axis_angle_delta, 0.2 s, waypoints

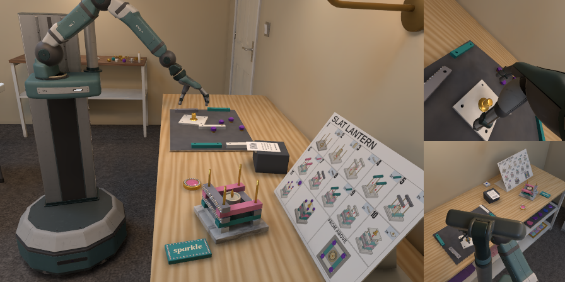R 229 612 89, 0 2 -100, 30 95 2, 96, tips 15 -15 122, 21 111 121, 4 110 122. Base. Camera 1696 195 545, -87 31 -39, 31 95 5

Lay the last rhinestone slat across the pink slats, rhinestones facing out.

position: -5.9 0.0 -0.9; rotation: -0.05 0.08 1.00 4.8; thumb: -0.1 -1.1 -0.7; index: 0.0 0.8 -0.5; middle: 0.0 1.0 -0.5
base: 0.0 0.0 0.0
